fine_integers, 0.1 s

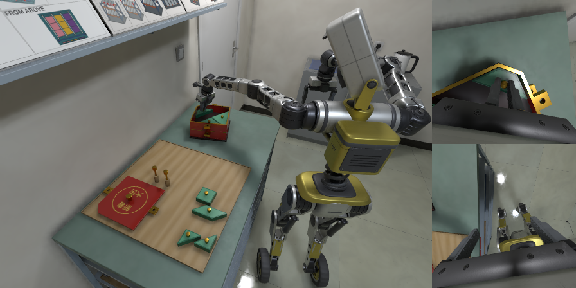R 274 52 1153, 0 0 -100, 0 -100 0, 110. L 513 625 959, 19 20 -96, 74 -67 0, 15. Base. Camera -727 479 1664, 78 4 -62, 6 -100 2
27432,5220,115307,31416,-4,-2,11000,51331,62534,95915,-27462,-12167,-3890,1536,0,0,0

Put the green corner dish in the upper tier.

27436,5222,115308,31416,-3,0,11000,51327,62541,95915,-27463,-12169,-3890,2957,0,-4,-1
